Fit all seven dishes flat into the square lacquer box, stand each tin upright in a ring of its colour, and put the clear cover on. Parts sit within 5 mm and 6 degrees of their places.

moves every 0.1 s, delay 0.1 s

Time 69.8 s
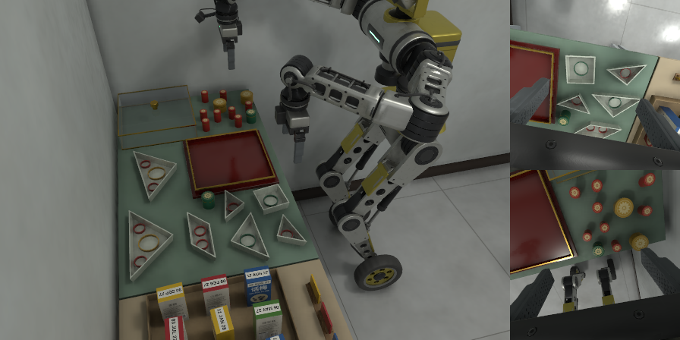C543 R477677571500600500482500598110e523632626 L522681464500600500518500402110e587637433

hold
R498498496499500501500
R496496490497500503500
R491491480494500505500
R486485468491500508500
R482481460489500511500
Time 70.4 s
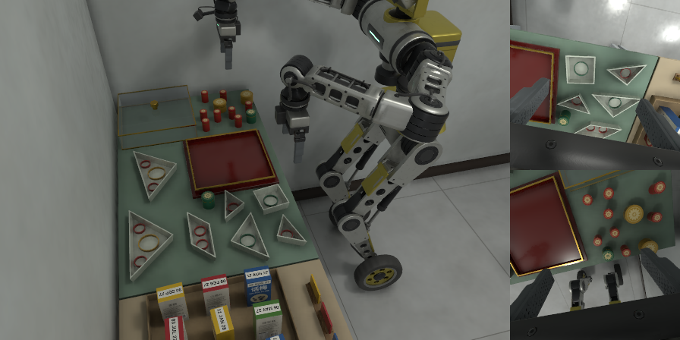C543 R474674565494600493482506598110e523631624 L522681464500600500518500402110e587637433

R481479456487501512500
R480478455486501512500
R480478455486500512500e500495479
R480478454486500512500e501495478
R480477455486500512500
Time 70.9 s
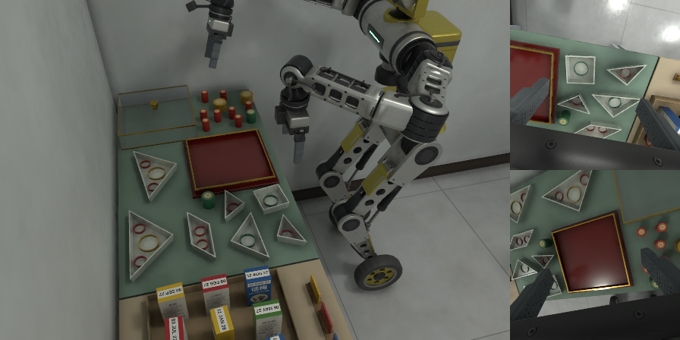C543 R464663540473591470479525595110e522629613 L522681464500600500518500402110e587637433

R482479459487500511500
R484482465489500509500
R488486473491501507500
R492491483494501505500
R496495492
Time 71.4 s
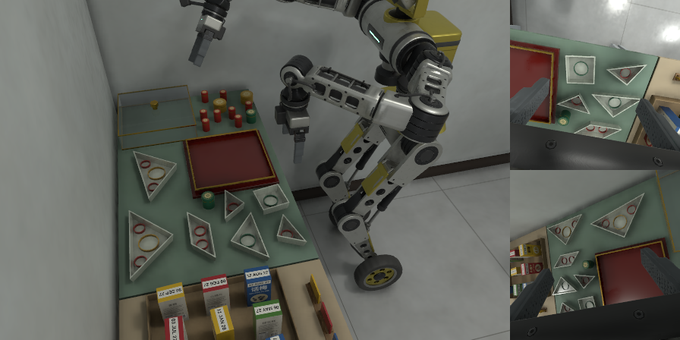C543 R455653521458577452475540588110e523629600 L522681464500600500518500402110e587637433

hold
hold
hold
hold
hold
B504500501
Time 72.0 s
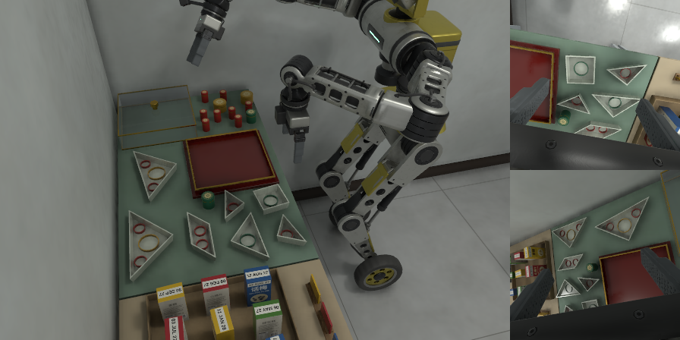C543 R455652520458577452474541588110e523629599 L522681464500600500518500402110e587637433

B514500505
B527500510
B539501515
R498502499 B549501519
B557501522
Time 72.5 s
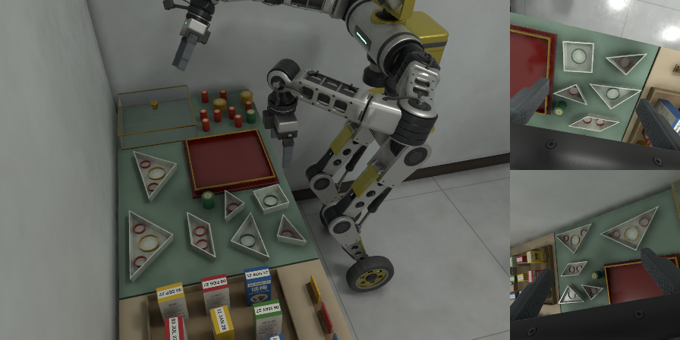C543 R443652512459577451471541587110e512629595 L513681458500600500521500402110e580637430

B561501523
R499501499 B561501523
B558501522
B553501520
B544501517
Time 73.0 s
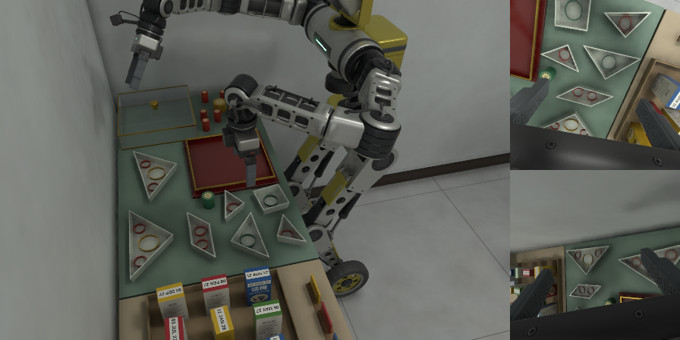C543 R415652489464577447464541584110e477629578 L489681442500600500530500405110e559637421

R500499501 B533501513
B521500508
hold
hold
hold
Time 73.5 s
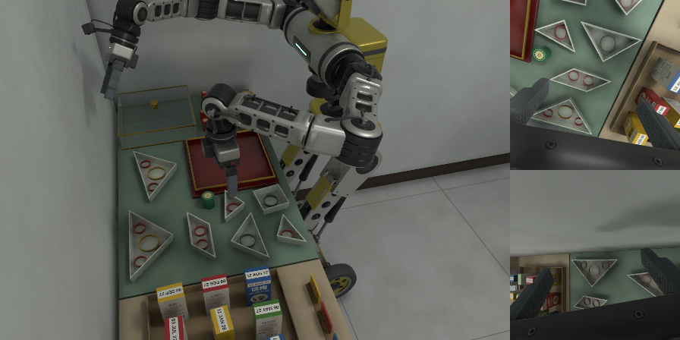C543 R405652480466577446461541583110e461629569 L481681435500600500533500406110e549637415

R501500500
hold
hold
hold
L496504500500502500500
L490509501499505500460
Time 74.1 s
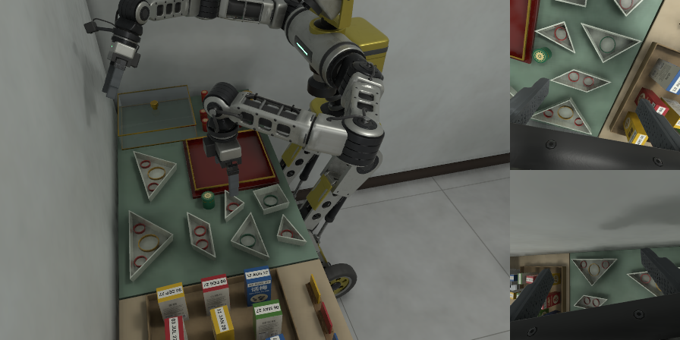C543 R406652480466577446461541583110e461629569 L481681435500600500533500406110e550637415

L482517502499509500460
L476524503498513499460
L471528504498515499460
L468530504498516500460
L467531503497516501460
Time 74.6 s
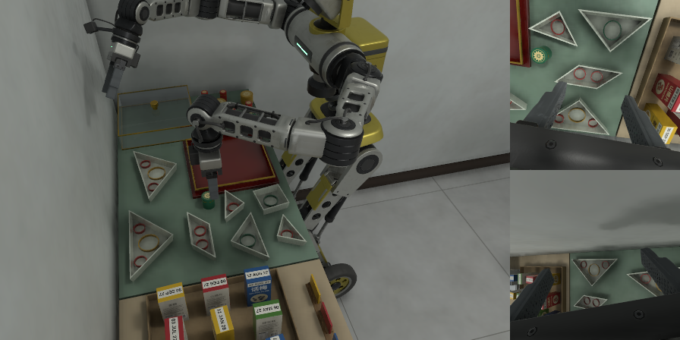C543 R405652480466577446461540583110e461629569 L470691437501600498514498401065e539639418

L467532504497517501486
L467531504497517501500e470510516
L467531504497517501500e470511518
L467531504497517501500e471512520
L467531504498517501500e472515522
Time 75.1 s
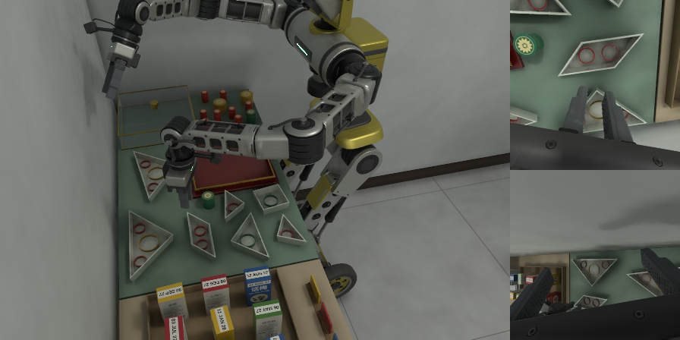C543 R405652480466577446461540583110e461629569 L452709439499600493482493402020e522646427

L467530503498516501500
L467529503498516502500
L471525504498514502500
L477521503498511501500
L484514501498508501500
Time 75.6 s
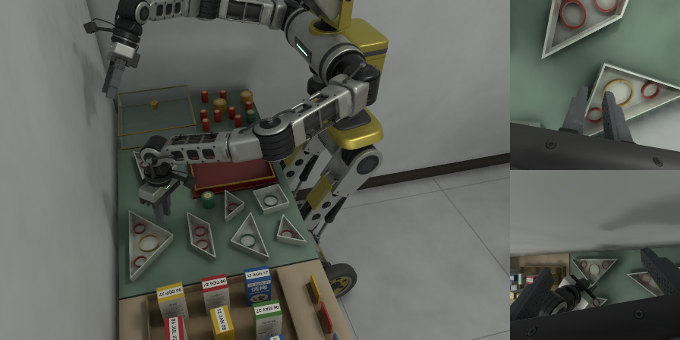C543 R405652480466577446461541583110e461629569 L435725441495599490454489412020e508655441

L490509501499505501500
hold
hold
L500500499
hold
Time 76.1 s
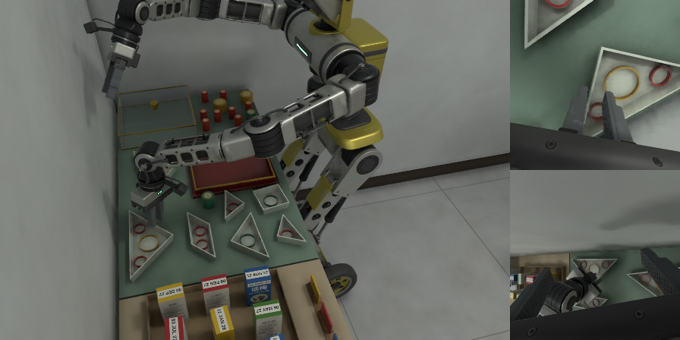C543 R405652480466577446461541583110e461630569 L430730442493599489447487416020e504659447

L500501500
L500508500
L499515500500500501500
L499516500
L500514500
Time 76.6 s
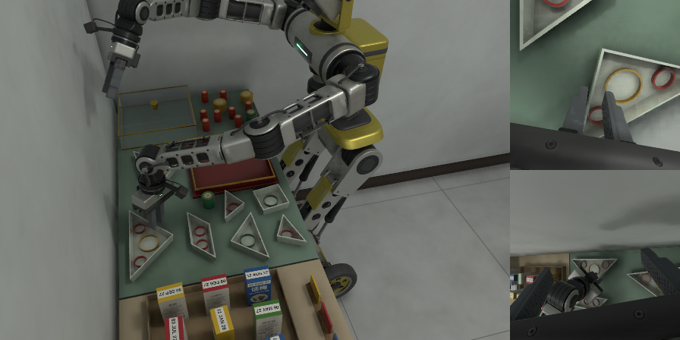C543 R405652480466577446461541583110e461630569 L430733442493599489447487416020e504661448

L500510500
L500505500
hold
hold
hold
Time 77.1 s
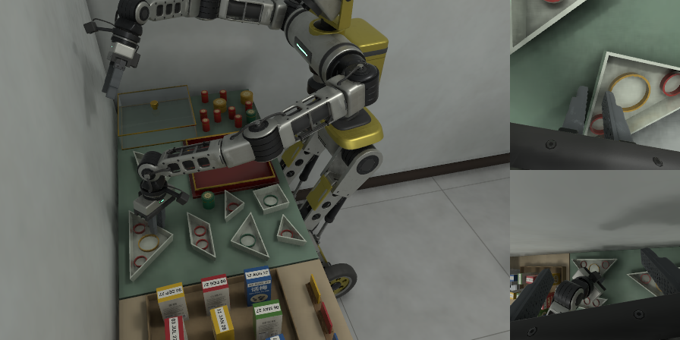C543 R405652480466577446461541583110e461630569 L430738442492599489447487416020e503663449

L500500500500500500480
hold
hold
hold
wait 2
L500492500
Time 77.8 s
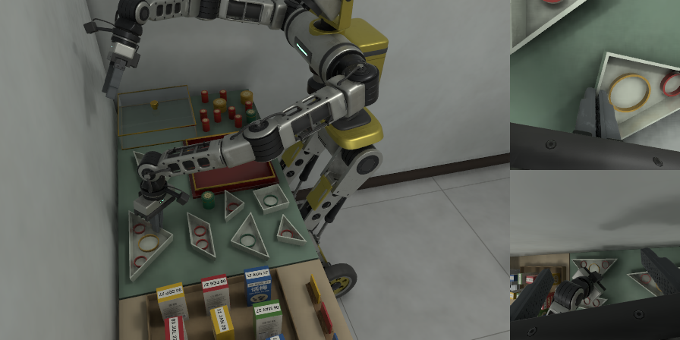C543 R405652480466577446461541583110e461630569 L430738442493599489447487416002e503663449

L501483502500501499500
L504472510e504480489
L508466521
L514471533
L518481543500499500500
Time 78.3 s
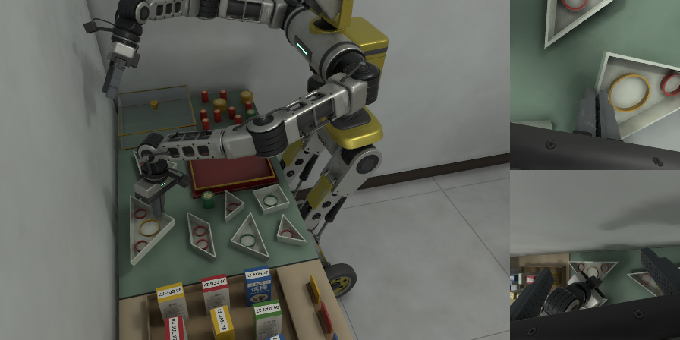C543 R406652480466577446461541583110e461629569 L433725448493599489446487417002e505656444

L520490548
L521496550e498492501
L521499550
L521500550
L521500550
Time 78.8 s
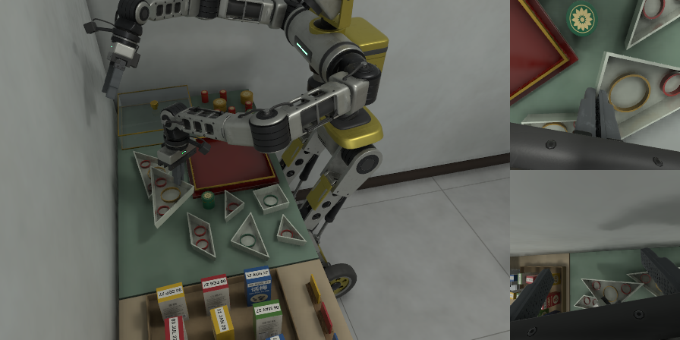C543 R405652480466577446461541583110e461629569 L444722475493599489447487416002e507651442

L521499550
L521500550
L521500550e486498522
L521500550
L520501549
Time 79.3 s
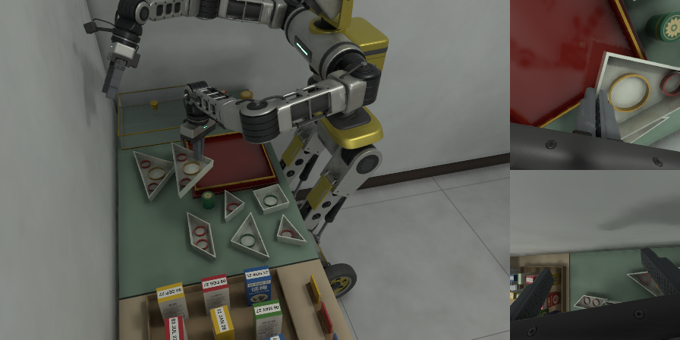C543 R405652480466577446461541583110e461629569 L456721502493599489447487416002e501651450

L518505543
L515508535500500500500
L510510522
L504510510
L501506503
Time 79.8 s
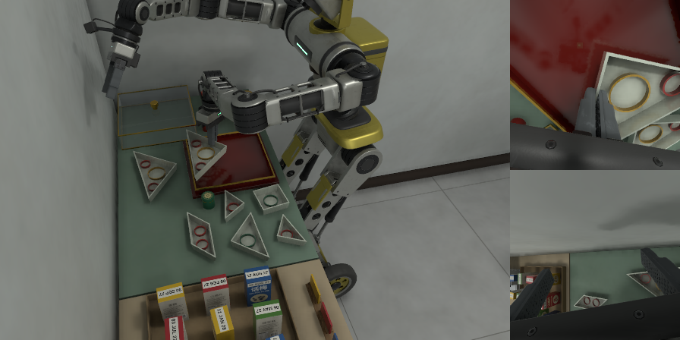C543 R405652480466577446461541583110e461629569 L464725521493599489447487416002e496654462

hold
L500500500
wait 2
L499506500499499501500
L499512500
L500514500
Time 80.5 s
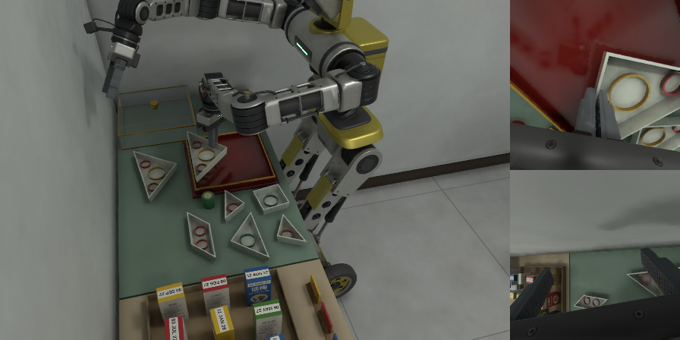C543 R405652480466577446461541583110e461629569 L464728521493599488448486416002e496655463

L500513499
L500510500e500501501
L500507500
L500504500
L500502500500500500512
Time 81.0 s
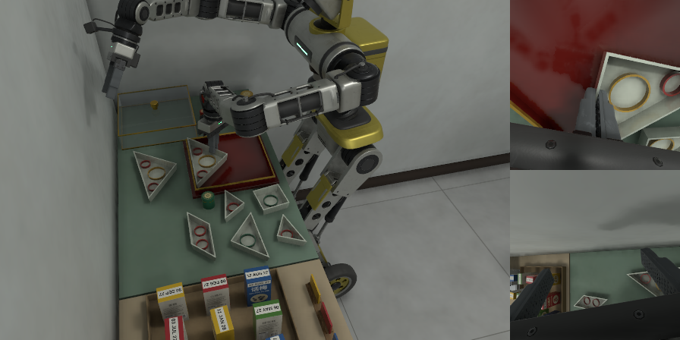C543 R405652480466577446461541583110e461629569 L464734521493599488448486416002e495658465

hold
hold
hold
L500499500
L500494500
L500488499
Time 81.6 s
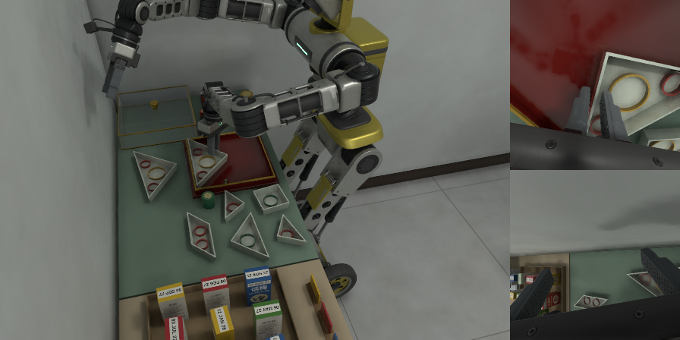C543 R405652480466577446461541583110e461629569 L464734521493599488448486416014e495658465

L503484493
L507484485500501500506
L511489472500503500500
L515496461500504500500
L518501455500504499500
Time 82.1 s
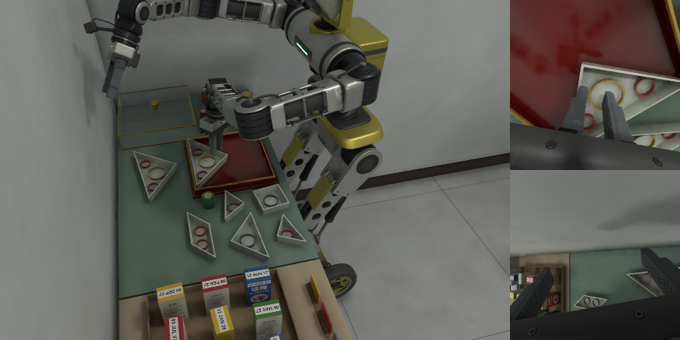C543 R405652480466577446461541583110e461629569 L468727512492599488445486417020e498654456

L519502454500504499500e526494460
L518503454500504500500e528492463
L518503454500504500500
L519503454500505499500
L518503455500505499500
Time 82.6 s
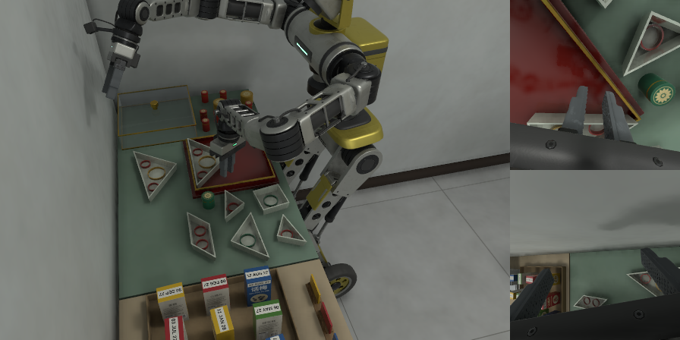C543 R405652480466577446461541583110e461629569 L478728486491599490439487422020e513651434

L516503461500503500500
L513502468500502500500
L509501478499502499500
L505501487
L502501494e504496497
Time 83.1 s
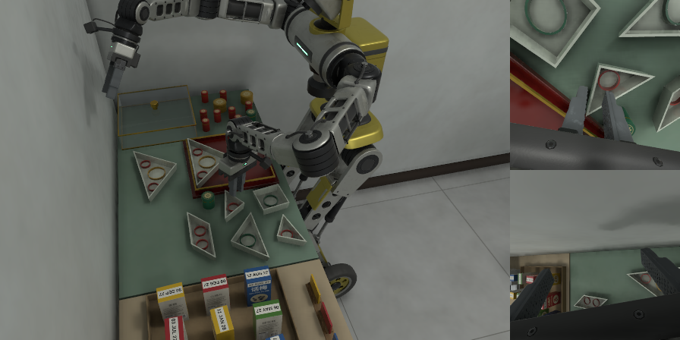C543 R406652480466577446461541583110e461629569 L485730469492599490434487426020e531650421

L501500498500500500500
hold
hold
L499508500
L499515500500501500500
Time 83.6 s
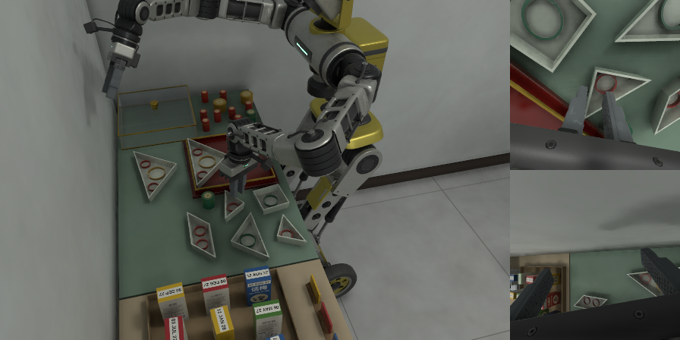C543 R405652480466577446461541583110e461629569 L485730468491599490434487426020e532649421

L500517500
L501515500
L500509500
L500504500
L500502500
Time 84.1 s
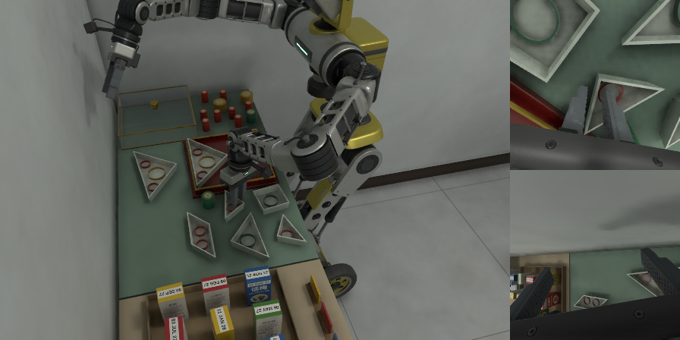C543 R405652480466577446461541583110e461629569 L485737468492599490434487426020e530653422

hold
hold
L500499500500500500480
hold
hold
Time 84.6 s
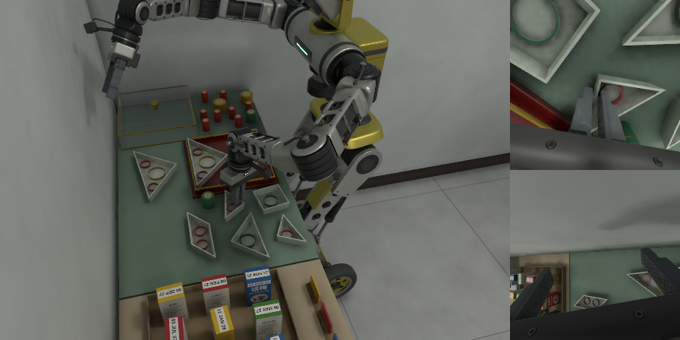C543 R405652480466577446461541583110e461629569 L485737468492599490434487426002e530653422

hold
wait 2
L500494501
L499485502500500501500
L498474506500503501500
L496468511500507500500
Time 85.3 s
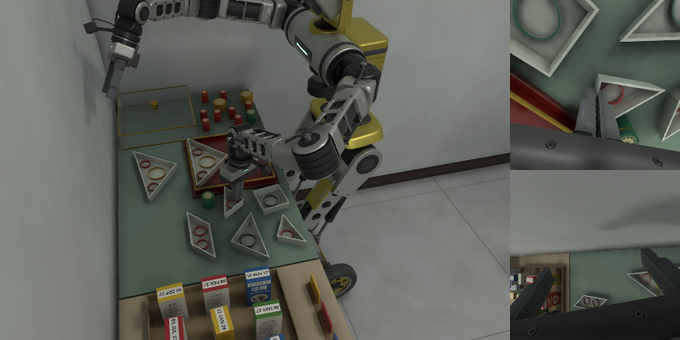C543 R405652480466577446461541583110e461629569 L485733469491599490433486427002e531652421

Re500499500 L493472518500512500500e488484507
L490480525500515499500
L489489528500517500500
L489496528500518500500
L489499528500518500500
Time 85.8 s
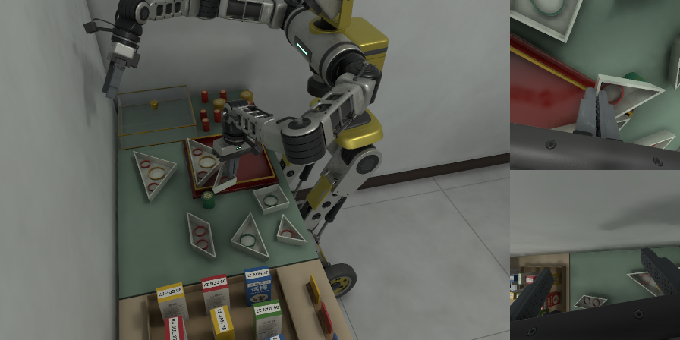C543 R405652480466577446461541583110e461629569 L480722481489599493416487447002e524645425

L489500529500517500500
L489500529500517500500
L489500528500518501500
L489500528501518501500e482497519
L490500528501517500500e483498519
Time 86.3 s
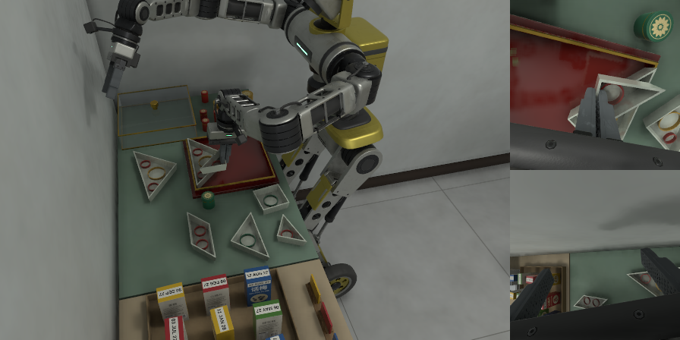C543 R405652480466577446461540583110e461629569 L474722497487599497403486478002e512646435

L489499528500517500500
L489500528500518500500
L490500528500518500500
L490500529500518501500
L489499529500517501500
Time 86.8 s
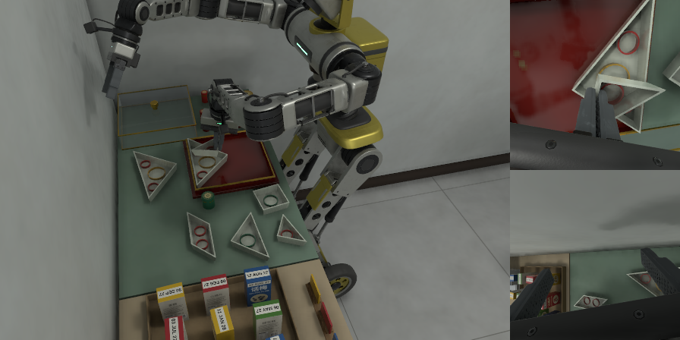C543 R405652480466577446461541583110e461629569 L469722512487599501402487512002e503646447

L489499528500517500500
L490500528500518500500
L490502527500517500500e490503522
L491505524500515500500e491503521
L493508520501512501500e493505519
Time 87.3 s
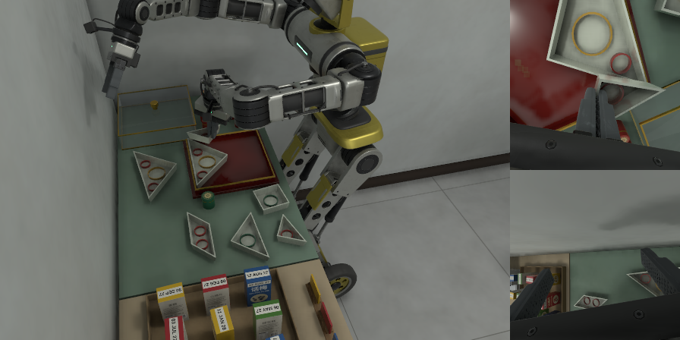C543 R405652480466577446461541583110e461629569 L463722528488599505411487543002e497648459

L496510512501508501500
L498510505
L499507502500501500500
hold
hold
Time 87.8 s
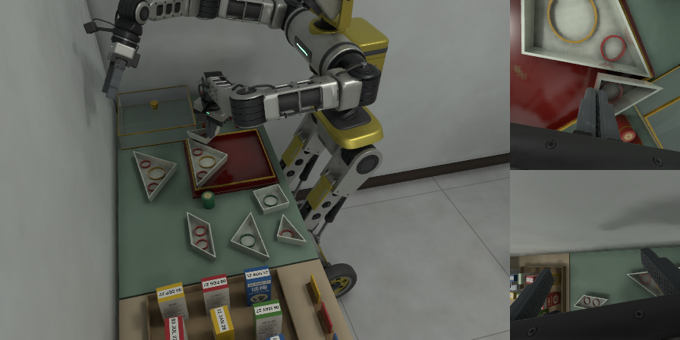C543 R405652480466577446461541583110e461629569 L461727533488599507416486552002e495651465

hold
L501504499501499501500
L501509500502499502500
L501512500
L500513500
L500511500
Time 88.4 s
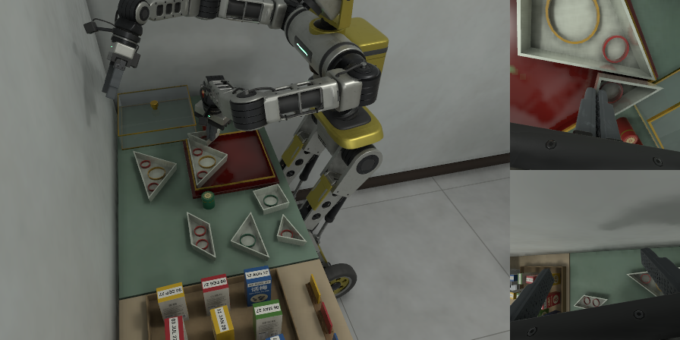C543 R406652480466577446461541583110e461629569 L462730532487599509416484551002e495653464

L500507500
L500504500
L500502500500500500512
hold
hold
